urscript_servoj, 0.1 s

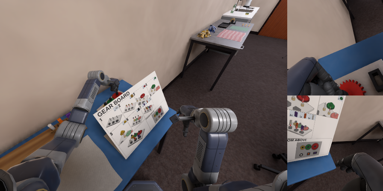R joints -9 17 6 135 -4 -115 0, 386 -182 1010, 0 0 -100, 100 0 0, 96, tips 15 -12 123, 21 106 124, 4 106 125, -13 107 122, -28 104 102. L joints 18 56 -31 49 35 -63 -16, 702 201 920, 2 0 -100, -94 34 -2, 0, tips 21 -43 80, 18 -44 123, 6 -44 75, -10 -40 66, -22 -38 59. Torso joints 615. Base. Head 0 46. Camera 111 0 1478, 70 0 -72, 0 -100 0
servoj([-0.1623, 0.3022, 0.1024, 2.3554, -0.0699, -2.0096, 0.0032]) # right
rq_move(0) # right
set_thumb([0.015, -0.012, 0.123]) # right
set_index([0.021, 0.106, 0.124]) # right
set_middle([0.004, 0.106, 0.125]) # right
set_ring([-0.013, 0.107, 0.122]) # right
set_little([-0.028, 0.104, 0.102]) # right
servoj([0.3055, 0.9807, -0.5361, 0.8594, 0.6127, -1.1032, -0.2746]) # left
rq_move(255) # left
set_thumb([0.021, -0.043, 0.080]) # left
set_index([0.018, -0.044, 0.123]) # left
set_middle([0.006, -0.044, 0.075]) # left
set_ring([-0.010, -0.040, 0.066]) # left
set_little([-0.022, -0.038, 0.059]) # left
set_torso([0.615])
set_base([0.000, 0.000, 0.0000])
set_head([0.0022, 0.7993])

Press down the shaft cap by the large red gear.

servoj([-0.1627, 0.3085, 0.1016, 2.3478, -0.0713, -2.0101, 0.0033]) # right
servoj([0.2993, 0.9668, -0.5391, 0.8250, 0.6126, -1.0800, -0.2894]) # left
set_thumb([0.022, -0.045, 0.080]) # left
set_index([0.017, -0.050, 0.125]) # left
set_middle([0.007, -0.044, 0.075]) # left
set_ring([-0.010, -0.040, 0.067]) # left
set_base([0.000, 0.000, 0.0002])
